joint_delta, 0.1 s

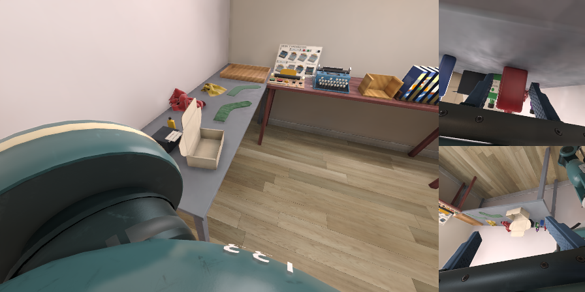R joints 18 71 30 137 -56 89 -40, 284 -226 424, 30 67 -68, -92 0 -40, 110. L joints -35 34 72 53 102 -61 96, 117 759 32, 79 25 -56, -30 95 0, 61. Torso joints 453. Base. Head 46 42. Camera 87 60 588, 52 53 -67, 72 -70 0

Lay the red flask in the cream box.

L500500500500500500500496 B500500500
